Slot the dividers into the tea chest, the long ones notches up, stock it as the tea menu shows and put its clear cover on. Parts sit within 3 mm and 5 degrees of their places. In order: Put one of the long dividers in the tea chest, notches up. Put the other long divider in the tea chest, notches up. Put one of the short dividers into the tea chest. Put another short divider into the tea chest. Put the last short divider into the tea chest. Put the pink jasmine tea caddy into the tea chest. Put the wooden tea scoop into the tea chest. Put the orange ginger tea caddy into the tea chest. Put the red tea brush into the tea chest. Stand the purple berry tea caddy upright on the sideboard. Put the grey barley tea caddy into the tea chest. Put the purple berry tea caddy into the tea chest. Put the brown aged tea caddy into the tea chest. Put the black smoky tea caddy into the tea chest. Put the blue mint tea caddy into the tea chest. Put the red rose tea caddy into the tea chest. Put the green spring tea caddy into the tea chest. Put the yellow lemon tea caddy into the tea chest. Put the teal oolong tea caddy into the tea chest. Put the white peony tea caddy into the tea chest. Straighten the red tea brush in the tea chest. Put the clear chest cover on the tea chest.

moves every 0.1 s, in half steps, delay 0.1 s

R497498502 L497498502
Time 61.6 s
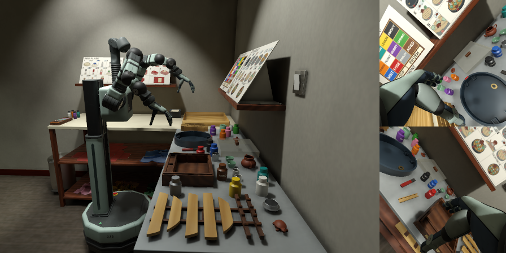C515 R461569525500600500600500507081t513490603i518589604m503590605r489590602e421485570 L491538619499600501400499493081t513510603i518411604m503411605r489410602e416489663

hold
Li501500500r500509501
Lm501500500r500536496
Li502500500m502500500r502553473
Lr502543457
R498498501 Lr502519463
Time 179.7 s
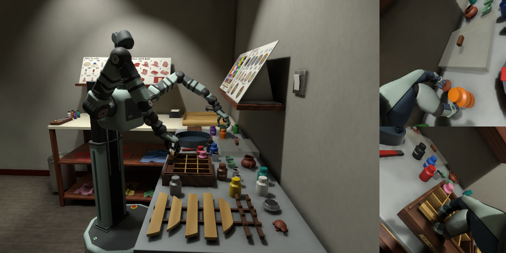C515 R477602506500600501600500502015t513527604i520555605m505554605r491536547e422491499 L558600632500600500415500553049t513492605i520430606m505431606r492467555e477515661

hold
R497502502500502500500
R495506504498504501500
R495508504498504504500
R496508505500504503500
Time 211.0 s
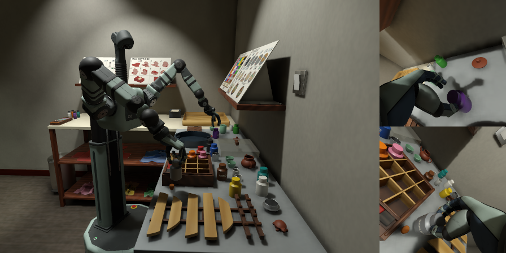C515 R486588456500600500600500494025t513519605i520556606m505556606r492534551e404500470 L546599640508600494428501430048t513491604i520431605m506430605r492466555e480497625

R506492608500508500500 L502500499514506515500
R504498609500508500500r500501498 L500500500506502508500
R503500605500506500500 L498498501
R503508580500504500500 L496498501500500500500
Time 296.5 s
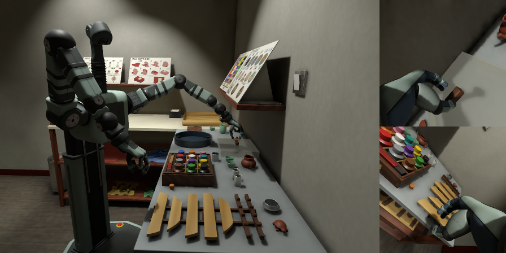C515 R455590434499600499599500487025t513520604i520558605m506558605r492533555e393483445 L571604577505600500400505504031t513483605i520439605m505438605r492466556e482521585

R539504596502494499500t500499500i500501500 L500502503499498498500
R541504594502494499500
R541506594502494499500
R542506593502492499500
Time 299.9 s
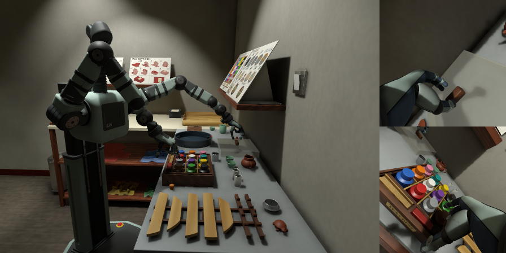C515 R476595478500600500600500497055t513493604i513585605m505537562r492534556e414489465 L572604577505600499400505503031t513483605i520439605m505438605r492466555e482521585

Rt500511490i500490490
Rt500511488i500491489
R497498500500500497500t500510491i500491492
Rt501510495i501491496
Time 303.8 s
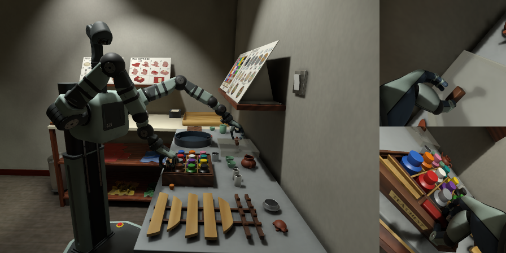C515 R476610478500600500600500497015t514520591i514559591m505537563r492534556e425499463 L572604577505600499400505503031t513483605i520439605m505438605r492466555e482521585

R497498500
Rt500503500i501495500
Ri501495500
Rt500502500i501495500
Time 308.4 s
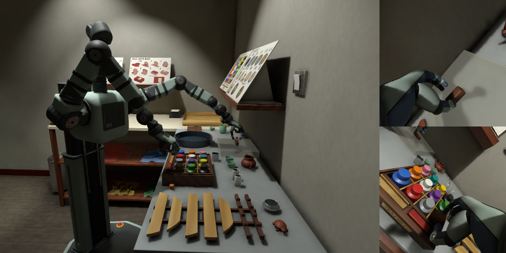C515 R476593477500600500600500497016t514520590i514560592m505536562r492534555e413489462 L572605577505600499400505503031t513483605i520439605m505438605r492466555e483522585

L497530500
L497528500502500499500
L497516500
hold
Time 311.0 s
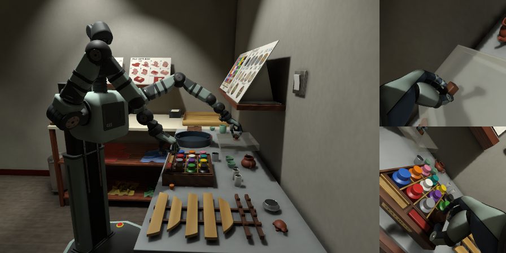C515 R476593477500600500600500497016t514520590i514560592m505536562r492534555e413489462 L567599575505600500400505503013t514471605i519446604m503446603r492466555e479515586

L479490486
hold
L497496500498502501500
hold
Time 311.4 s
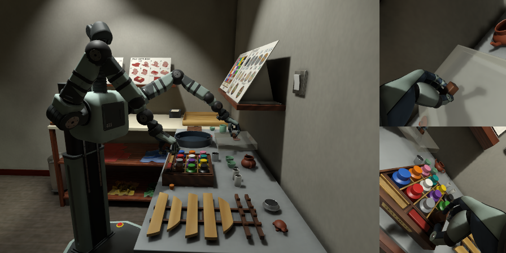C515 R477594477500600500600500497016t514520590i514560592m505536562r492534555e413489462 L565599573505600500400505504013t514471605i519446604m503446603r492466555e478513586

L497496500500500500500
R496496498 L496490498
R495480494 L494476495
R490462483 L486460491
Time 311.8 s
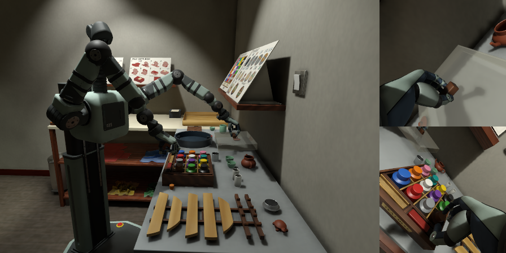C515 R476592476500600500600500497016t514520590i514560592m505536562r492534555e412488461 L565597573505600500400505503013t514471605i519446604m503446603r492466555e477512586

R477458455500502500500 L465454476
R461464424500506500500 L443454460500500500500
R453478407500506500500 L425460446
R453490400500506500500 L417466439498500501500
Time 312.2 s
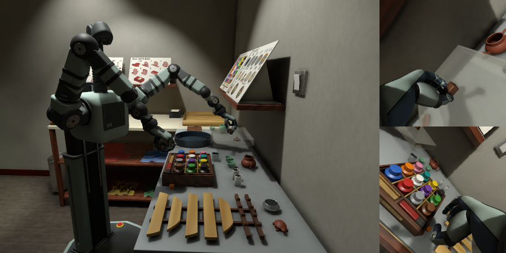C515 R470585463500600500600500494016t514520590i514560592m505536562r492534555e400484452 L555589565505600499400505503013t514471605i519446604m503446603r492466555e470502585

R454496402500506500500 L413474437
R454498402498508501500 L412480436498502501500
R454498402498508501500 L416486431
R451500401500506500500 L421490427500500503500e482476469
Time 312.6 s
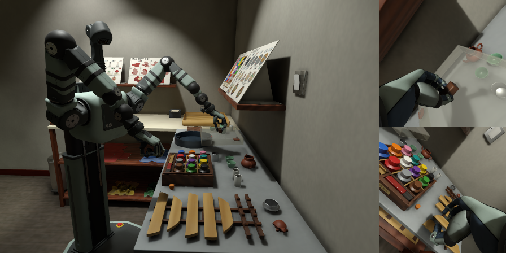C515 R460584442500600500599500489016t514520590i514560592m505536562r492534555e388485437 L537585551504600498400504504013t514471605i519446604m503446603r492466555e462493582

R451500401500506500500 L429494418500500503500e488480457
R453500400498506501500 L434496412e490480440
R453500400497508500500 L436498408498502501500e489482428
R454498402497508500500 L437498405497502502500
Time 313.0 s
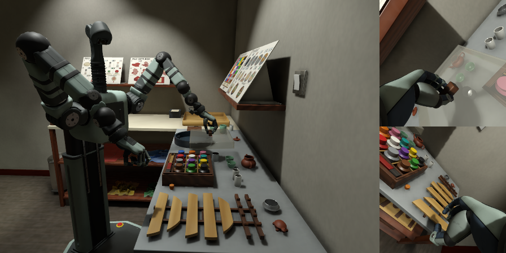C515 R450585420500600500599500484016t514520590i514560592m505536562r492534555e374489426 L522584533503600498400503505013t514471605i519446604m503446603r492466555e459488571

R454498405500506500500e460514483 L438498407
R455498406500506500500e484502499 L439496408
R456500411498506501500e497500500 L439496408500500503500
R459504418498506501500e504504495 L440498410
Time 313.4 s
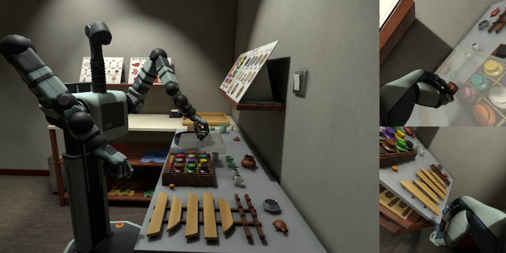C515 R441585400500600500598500480016t514520590i514560592m505536562r492534555e368490425 L509584512502600497400502505013t514471605i519446604m503446603r492466555e454486554

R469510438e515506494 L444500415498500501500
R480512460500504500500e524504495 L446502421
R490508483e518502497 L459508441498502501500
L472512463
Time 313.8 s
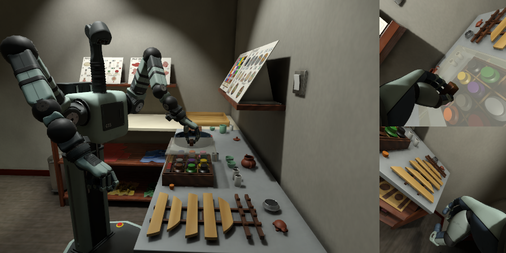C515 R436587390500600501597500478016t514520590i514560592m505536562r492534555e371491424 L498586495501600496400501505013t514471605i519446604m503446603r492466555e449487540

L486508485
hold
hold
hold
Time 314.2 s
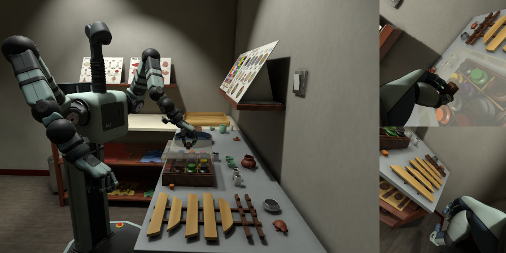C515 R436587390500600500597500477016t514520590i514560592m505536562r492534555e371491424 L497587493501600496400501506013t514471605i519446604m503446603r492466555e449488538

hold
hold
R501496504 L501496504
R500496507
L501498504
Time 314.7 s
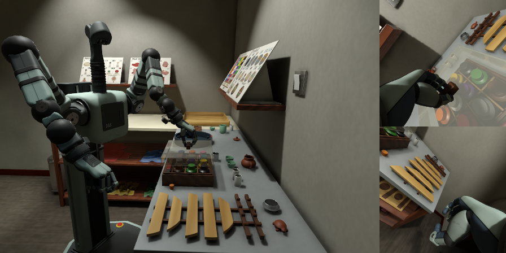C515 R436587390500600501597500478016t514520590i514560592m505536562r492534555e371491424 L497587493501600496400501506013t514471605i519446604m503446603r492466555e449488538

hold
hold
hold
L499504506501498502500
L499514508504496502500
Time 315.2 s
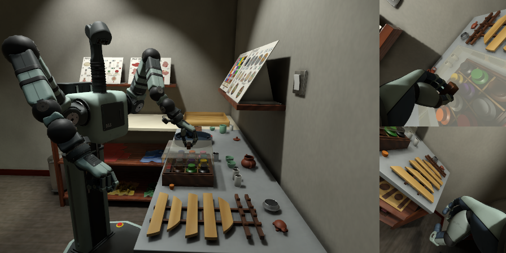C515 R436587390500600500597500477016t514520590i514560592m505536562r492534555e371491424 L497587493501600496400501506013t514471605i519446604m503446603r492466555e449489538

L498522507
L498526504
L500524503
L500520503
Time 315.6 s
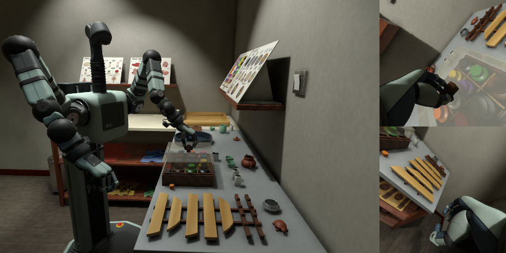C515 R436587390500600500597500477016t514520590i514560592m505536562r492534555e371491424 L497593494500600498400500504013t514471605i519446604m503446603r492466555e451491534

L500514503
L497510502
L497508502
L500506503
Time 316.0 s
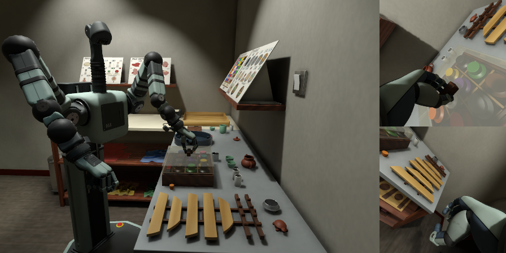C515 R436587390500600500597500477016t514520590i514560592m505536562r492534555e371491424 L497596493500600498400500504013t514471605i519446604m503446603r492466555e453493533

L500502503
R500498503
hold
hold
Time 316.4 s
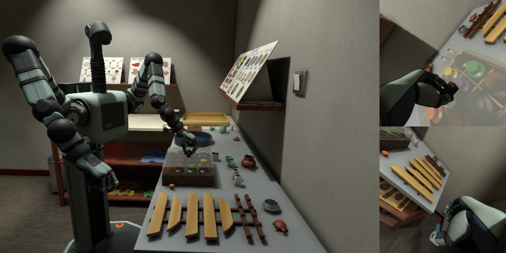C515 R436587390500600500597500477016t514520590i514560592m505536562r492534555e371491424 L497597493500600498400500504013t514471605i519446604m503446603r492466555e453494532

L498500504t500489497i500505499m500505499
L500502503t499500500i500501500m500501500
L500500503t500501500i500499500m500499500
L498494501
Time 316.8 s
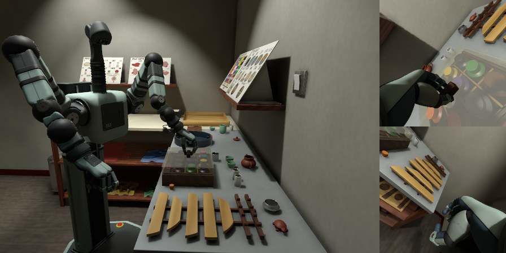C515 R436587390500600500597500477016t514520590i514560592m505536562r492534555e371491424 L497598493500600498400500504015t513473606i519445605m503445604r492466555e453494532

L497478502t500500499i500499500m500499500
L498456504i500499500m500499500
L499428506t500504499i500495500m500495500
L501408512t500510500i500491501m501490501
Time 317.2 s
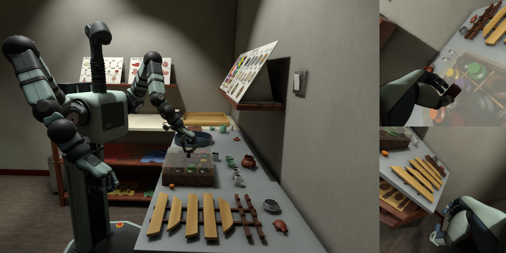C515 R436587390500600501597500477016t514520590i514560592m505536562r492534555e371491424 L497591494500600498400500504017t513473605i519444605m503444604r492466555e449489537

L506410535t499514499i500488500m502487501
L512428563t499510500i500491500
L521454584i500496500m501496501
L523476598m501500500
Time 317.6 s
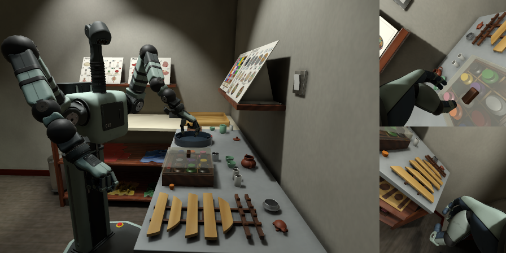C515 R436587390500600501597500477016t514520590i514560592m505536562r492534555e371491424 L499574503500600498400500504042t513486605i520431605m504431605r492466555e444481553

L524492602i500502500m501502500
L523498598m501502500
L519500578i500503500m500503500
L512500556
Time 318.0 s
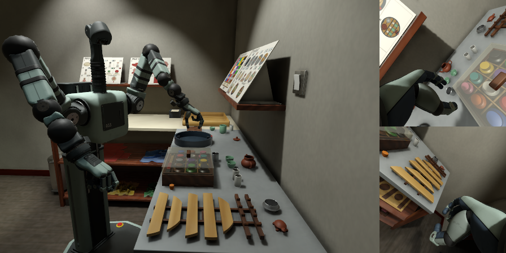C515 R436587390500600500597500477016t514520590i514560592m505536562r492534555e371491424 L504572523500600498400500504042t512487605i520433605m505432605r492466555e445481570

L504500529
L500498510
hold
hold
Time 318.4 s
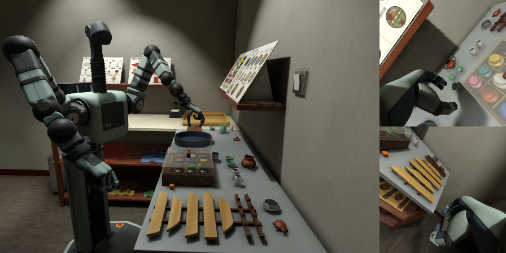C515 R436587390500600500597500477016t514520590i514560592m505536562r492534555e371491424 L505572528500600498400500504040t512487605i519435605m505434605r492466555e445481573

hold
L500500503
hold
hold
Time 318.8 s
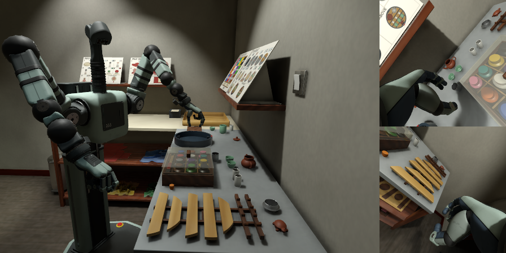C515 R436587390500600500597500477016t514520590i514560592m505536562r492534555e371491424 L505572528500600498400500504040t512487605i519435605m505434605r492466555e445481573

hold
hold
hold
hold
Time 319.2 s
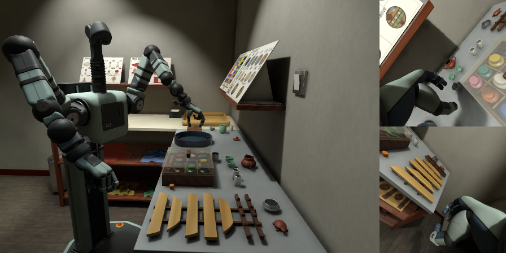C515 R436587390500600500597500477016t514520590i514560592m505536562r492534555e371491424 L505572528500600498400500504040t512487605i519435605m505434605r492466555e445481573

done
